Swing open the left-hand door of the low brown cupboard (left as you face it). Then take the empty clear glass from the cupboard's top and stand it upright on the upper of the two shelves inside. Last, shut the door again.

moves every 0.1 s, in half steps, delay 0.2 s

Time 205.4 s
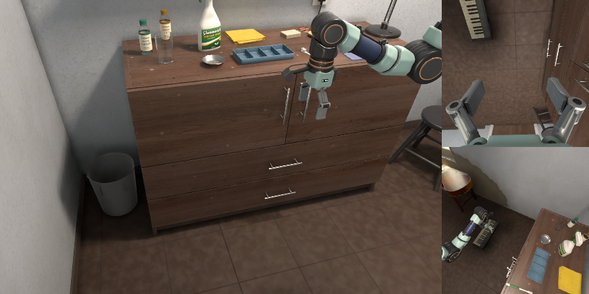C539 R567626455500600500474500597096e640592463

hold
B501499502
B503495507
B506490514
B510486521
B513481529
B517476536
B520472542
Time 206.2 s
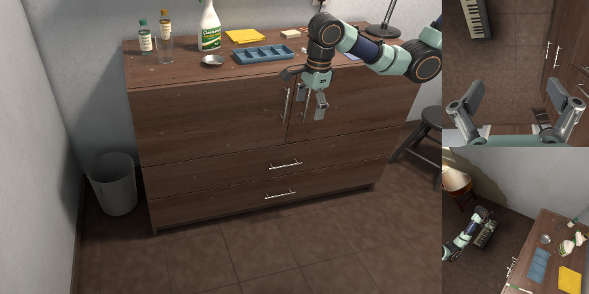C539 R565626454500600500471500596096e637592464

B523468549
B525465554
B528461560
B531459564
B534455570
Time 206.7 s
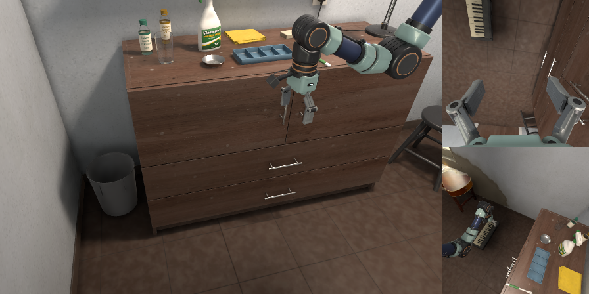C539 R553626447500600500455500590096e622592470

B536452574
B537450577
B540448581
B540448582
B542445586
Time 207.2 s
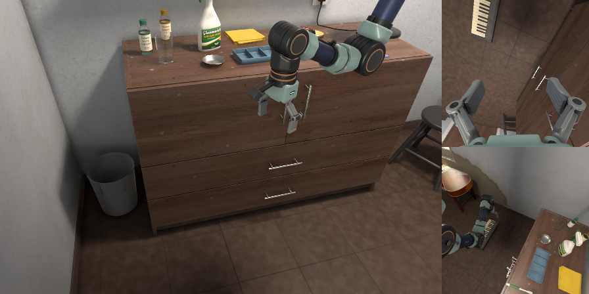C539 R538626435500600500434499575096e599592474

B542446585
B543445586
B543445587
B542445586
B541447584
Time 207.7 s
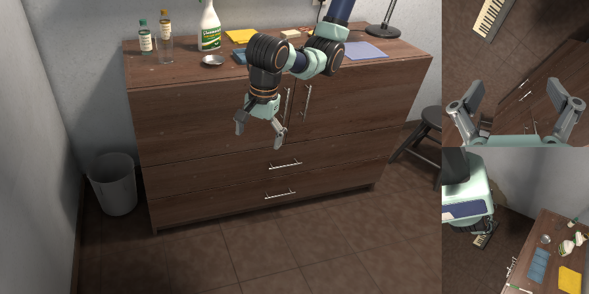C539 R524626414500600500414499551096e570592470

B541447584
B539449580
B538450578
B536452575
B534454570
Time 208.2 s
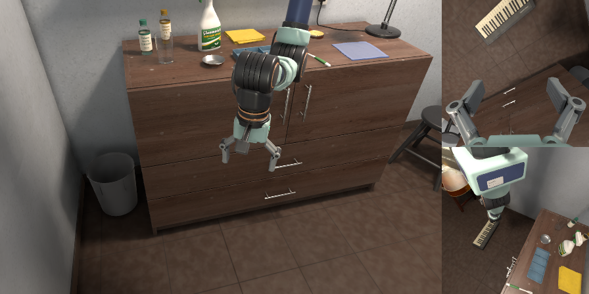C539 R517626390500600500403499523096e544592458

B531458565
B529461560
B526465555
B523468549
B519472543
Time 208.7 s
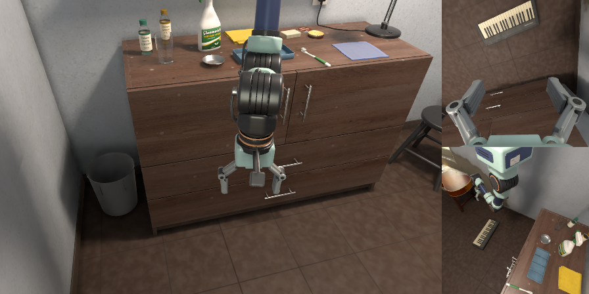C539 R517626370499600500400499498096e526592442

B516477535
B513481529
B510485522
B507490515
B504495508
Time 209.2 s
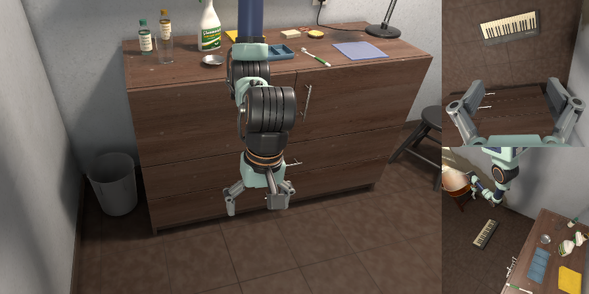C539 R519626358500600500402500483096e518592431

hold
hold
hold
hold
R500502500
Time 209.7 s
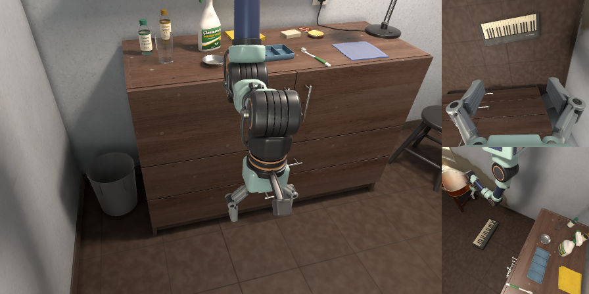C539 R520626356500600500402500480096e516592429

R500510500e500510500
R500520500e500522500
R500524500e500526500
R500514500
hold
hold
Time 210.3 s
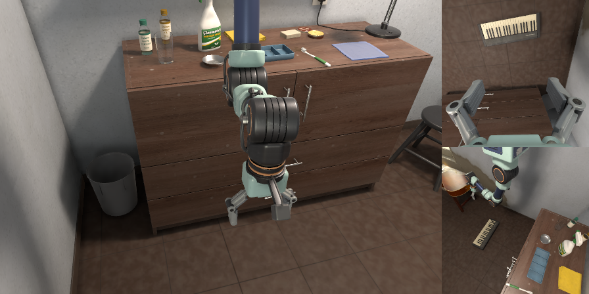C539 R520630356500600500402500480096e516595429

hold
R505508509498494501500
R511518519497488500500
R518528537496478501500
R523534549494470502495
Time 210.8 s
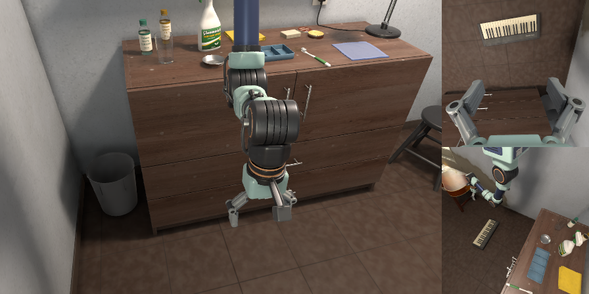C539 R521631357499600499403499477096e516596430

R530536561495466504500
R530534564498464504494
R531530568500462503500
R530526572504462502500
R528520573505462503500
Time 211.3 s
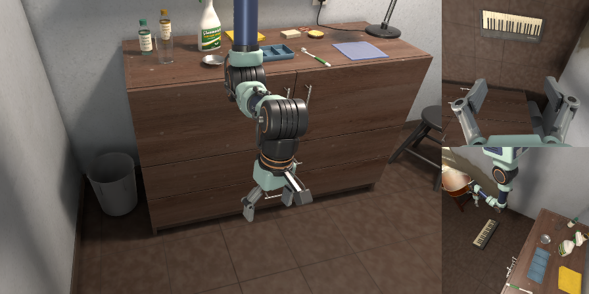C539 R528640371497600495413495450089e517600445

R528516570507464502495
R528514573508464501500
R526510575508464501497
R526508575508462501500
R526508575511464501500
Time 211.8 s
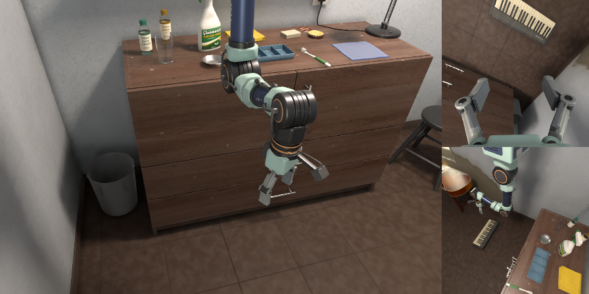C539 R536644391496600499435497424083e515602461

R525508573513464500500
R524506572512464498496
R524508574512464498500
R524508574510464497497
R524508572510464497500
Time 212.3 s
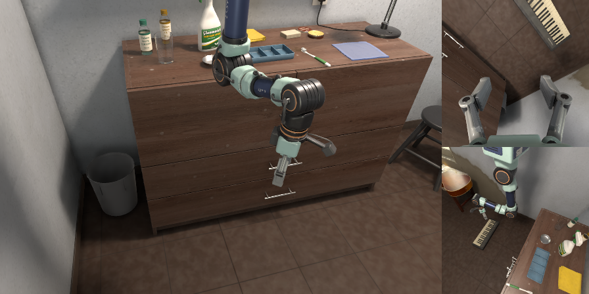C539 R542646411494600507465504407078e509601471

R522508573512464495500
R522510573512464495500
R522510573510464494495
R521510568510464494500
R520508570510464494500
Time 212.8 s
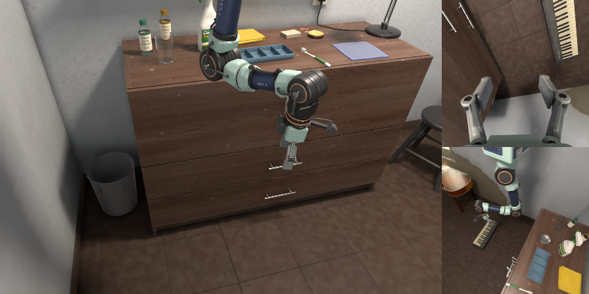C539 R548648430493599513498513401074e501600477

R520508570511464491500
R520510573511464491496
R520510570511464491500
R521510571511464491497
R518508571512464490500
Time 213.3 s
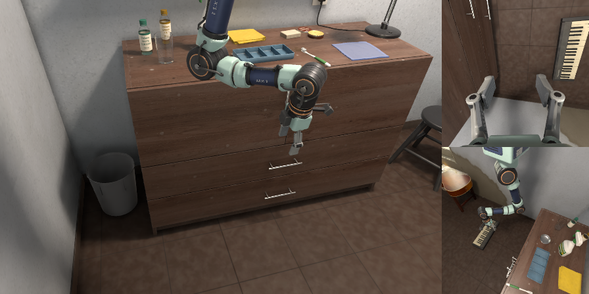C539 R553651448494598519531520407067e491598476

R518508571511466488500
R518506571511466488500
R517506572511464488496
R518506571511466488500
R518506571512466487497
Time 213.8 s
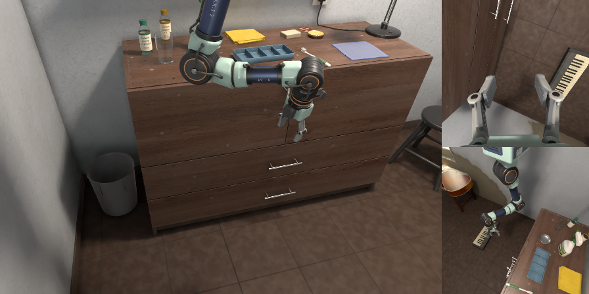C539 R558653467495597525561523424063e486597469

R518504571512466487500
R518504574511466485500
R517504572511466485500
R515504574511466485496
R517504572511466485500
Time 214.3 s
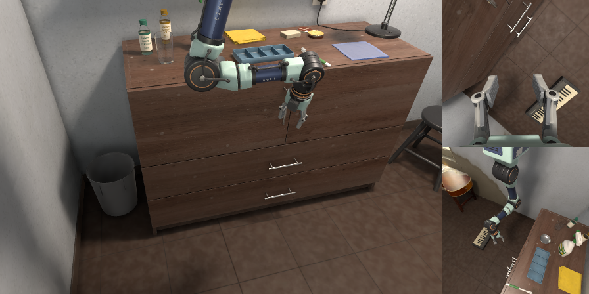C539 R562654486497595532584520450057e487598460

R518504577510466484497
R516502575510468484500
R516502575510468484500
R515502571508468485500
R513502565508472485496
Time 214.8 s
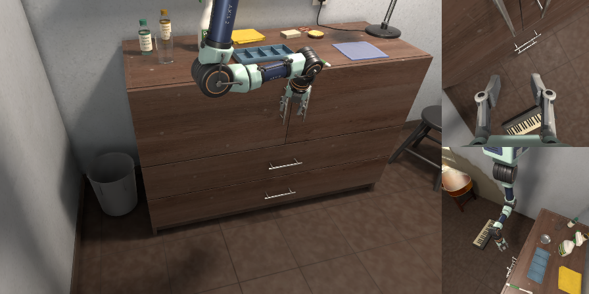C539 R566655505498592538597510480051e495600454

R510502552505478488500
R508502535504486492500
R506500516
hold
hold
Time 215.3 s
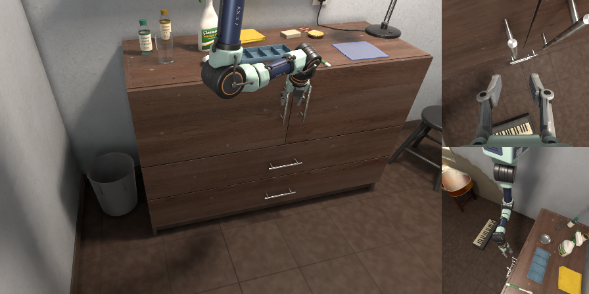C539 R568656519500591541600500501047e503601455

R500500500502500499500
hold
R500500500
R501500502
R500506513
R498512525
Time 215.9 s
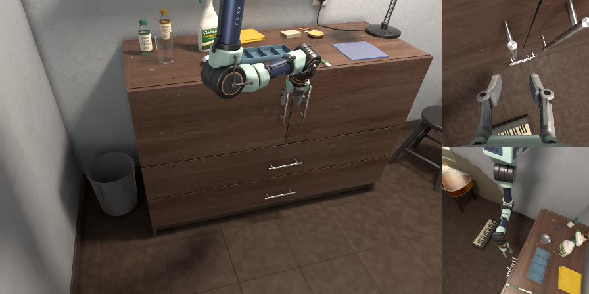C539 R568656519500591542600500501047e502601455

R498518541
R497522549
R498522547
R498518535
R499516524
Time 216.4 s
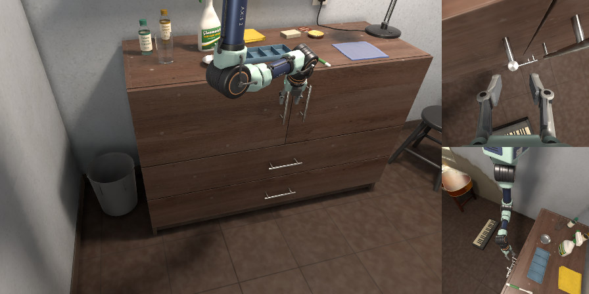C539 R568660527500591542600500500047e507601456

R500514521
hold
hold
hold
R500500500500500500460
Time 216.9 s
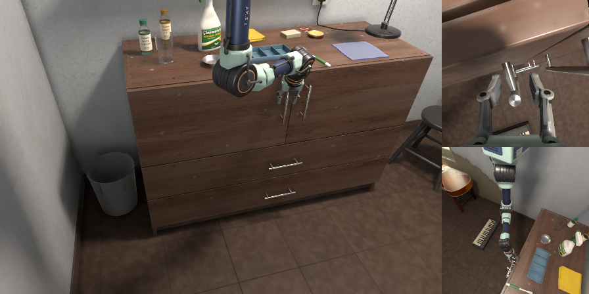C539 R568664534500591542600500500047e511602459

R501500502500500500460
R500500500500500500460
R500500500500500500466
hold
hold
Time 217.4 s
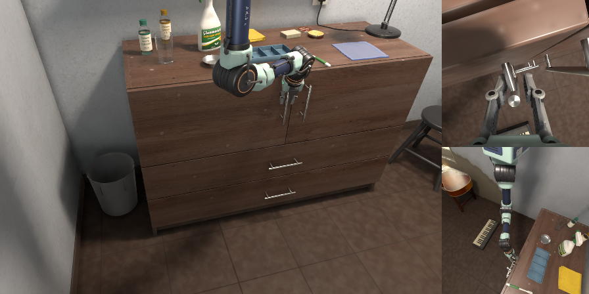C539 R568664533500591542600500500021e511602459

hold
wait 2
R504500486500504500500
R505500469500506500500
R510500450500510500500
R511500433498514501500
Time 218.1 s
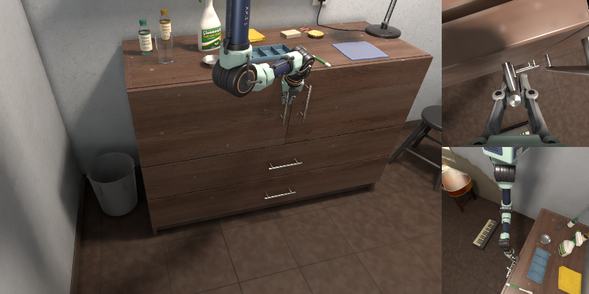C539 R568664533500591542600500500012e510602458

R512500409497518500500
R512500387497520500500
R507500381497522500500
R503500382497522500500
R498500386497522500500
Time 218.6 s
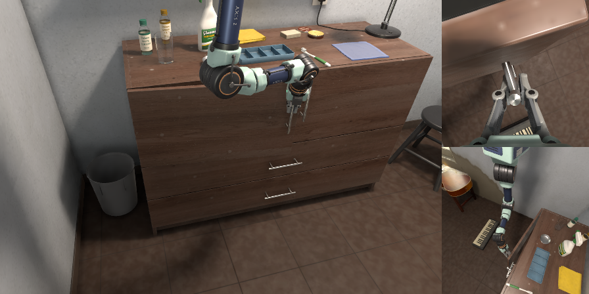C539 R570664514505590543599500487012e500600454

R493500390498522501500
R489500391498524501500
R486500394497522500500
R483502399497520500500
R480502402498520501500
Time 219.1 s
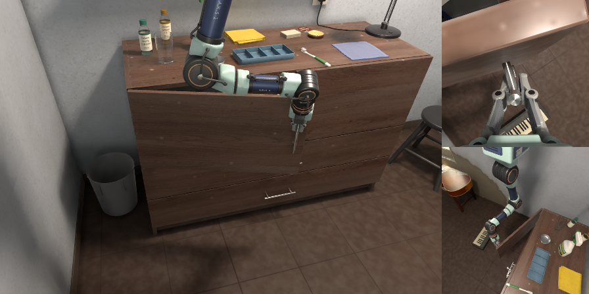C539 R570663483514590541595500468012e486597463

R475502403498520501500
R474502404498520501500
R468502401497522503500
R464502402497522503500
R459502399498522501500
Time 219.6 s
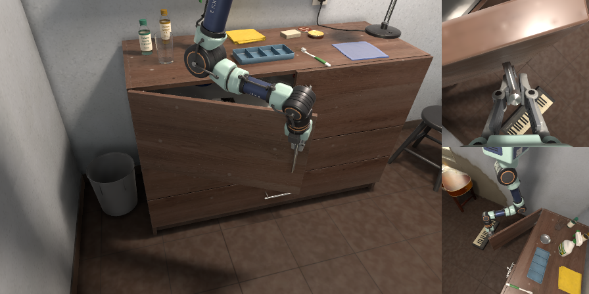C539 R564663457521590538588500452012e491597479

R453502398498522501500
R446502393498524501500
R442502397497522503500
R437502398497522503500
R434502401500522503500
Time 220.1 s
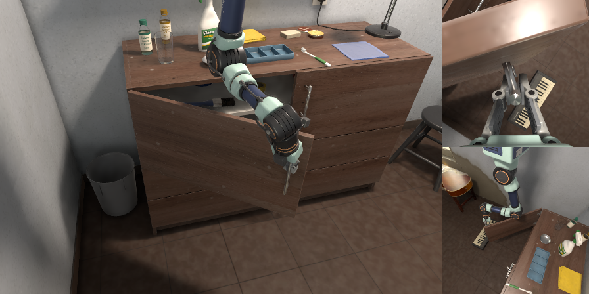C539 R553663430528590533577500436012e506600481

R430502405500524503500
R428502409500524503500
R425502414498522501500
R419502414498522501500
R415502418500522503500
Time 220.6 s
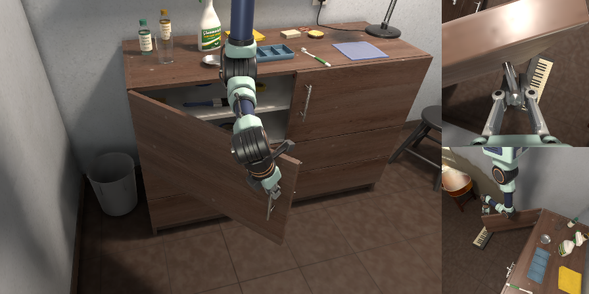C539 R535663405534590526562500422012e514602466

R413502422500522503500
R411502426500522503500
R406502430500522503500
R405502434500522503500
R402502437501524502500
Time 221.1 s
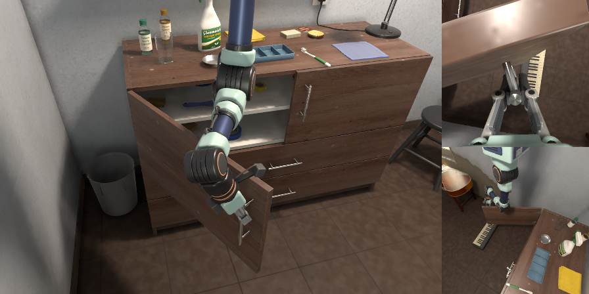C539 R513663384538590519545499411012e510600446

R398502442501524502500
R399502446500522503500
R399502452500522503500
R408502460501520502500
R430502473501514502500
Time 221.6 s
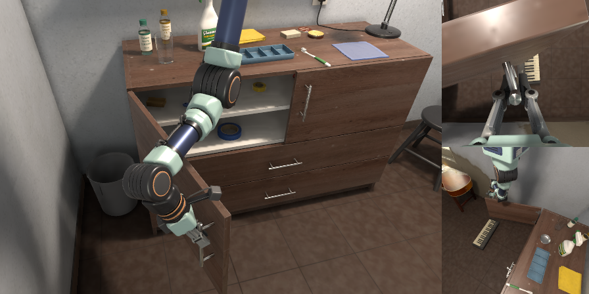C539 R487663367541590511526500403012e497593428

R452502483500510503500
R479502494
hold
hold
hold
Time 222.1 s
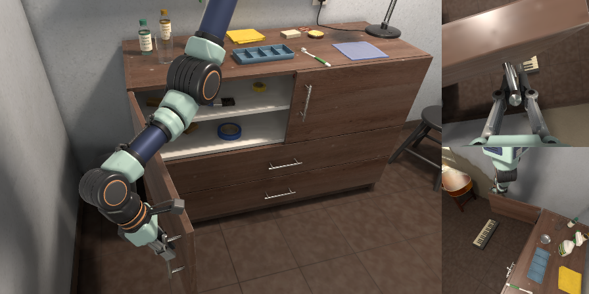C539 R471663360542591506514500401012e486585417

R501502502502500499532
hold
hold
R500498500
hold
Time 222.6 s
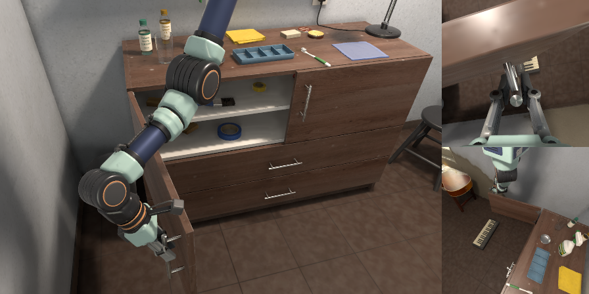C539 R471664360542590506514500401024e485584417

R500500500
R496492498498500501500
R487476498500502503500
R476456497500504506500
R466436497496506511500
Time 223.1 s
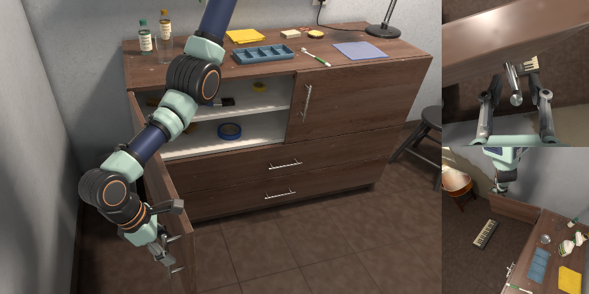C539 R471663360542591506514500401044e486585417

R464428501496510519500
R468430506497514524500
R475436511495516528500
R475438516493518532500
R478448527493520532500
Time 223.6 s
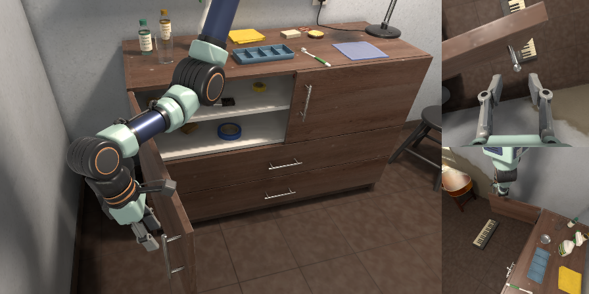C539 R463647360530596500507498400044e488589424

R478454529493522532500
R478460539495522531500
R479464552495524531500
R476470570497526531500
R474478587500528528500
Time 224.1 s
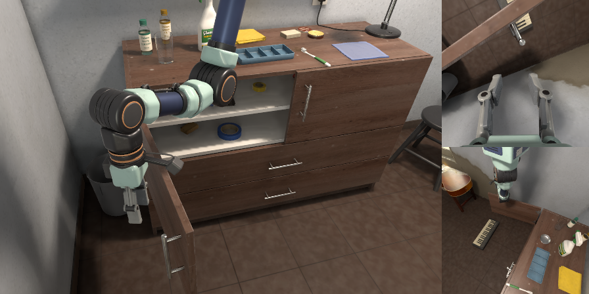C539 R457633367500600491490491401044e497596435

R475484600504528526508
R474490611507528523500
R476496617511528519514
R480500616514528517500
R483502619514528514509
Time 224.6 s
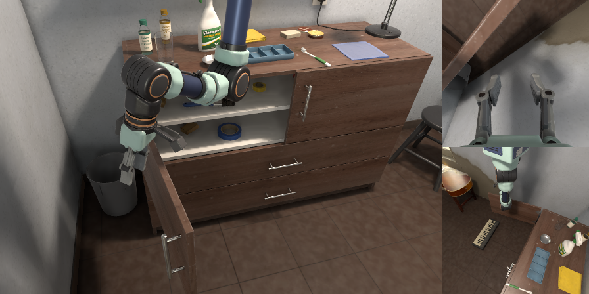C539 R450627391474596494469486406052e507601451

R486504617516528513500
R487504618519530510509
R492502617521530509500
R495502617523530509510
R497502620525530508500
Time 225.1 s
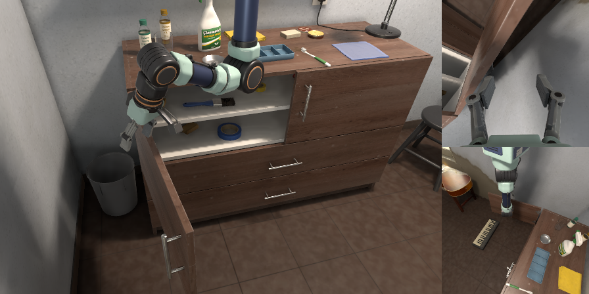C539 R446628422464592514447492415072e517602464

R499500619526530509510
R499500619526530509500
R500498618528530508510
R500496615531530508500
R502494614532530510500
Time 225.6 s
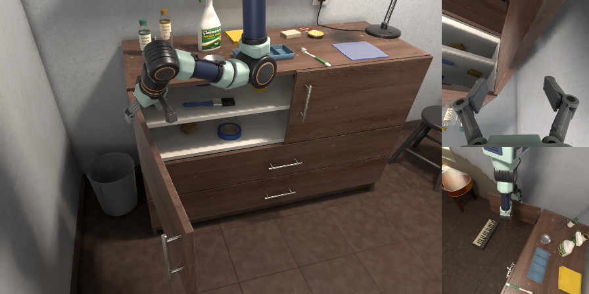C539 R446628453465584541427503432088e526601470

R505492608530528511500
R504490607530526511500
R504490604532524510500
R505488605533524511500
R506488603533524514500
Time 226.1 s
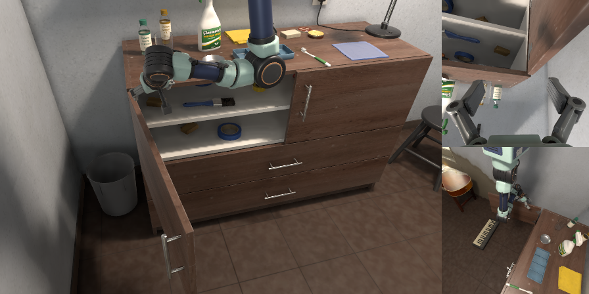C539 R446626481473568568412511454096e532600469

R506488600533522514500
R506488600534520516500
R508488603534518516500
R507488604534516516500
R505490605533514517500
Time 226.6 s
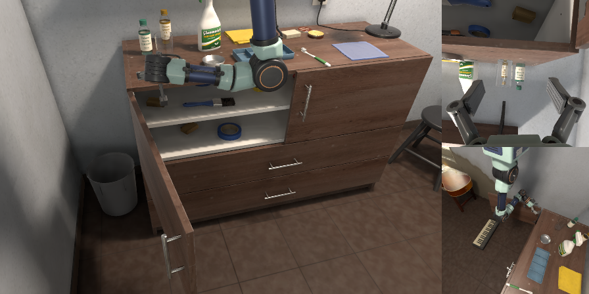C539 R448623509483543589403510477096e534600464

R503492602529510515500
R501494588523508512500
R500496565514504507500
R498500535505500503500
R502502514503500500500
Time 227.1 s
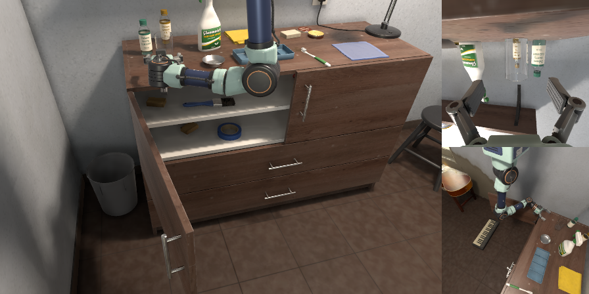C539 R449620535491517598400501490096e528601458

hold
hold
R496506514
R493512529
R487520550
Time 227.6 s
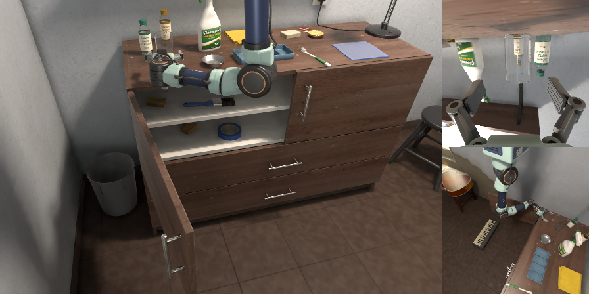C539 R450620540491514599400500491096e526601458

R485526565
R485524575
R489518577
R493510566
R495504549
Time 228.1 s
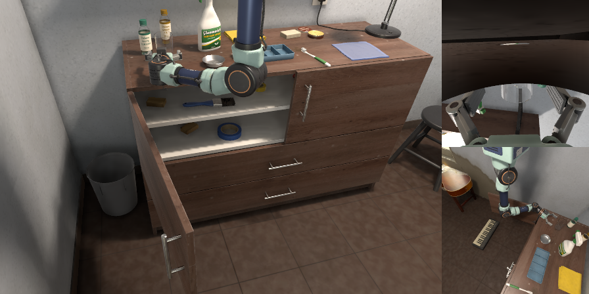C539 R446625554491513599400500491096e517602460

R497502534
R498502528
R499502517
hold
hold
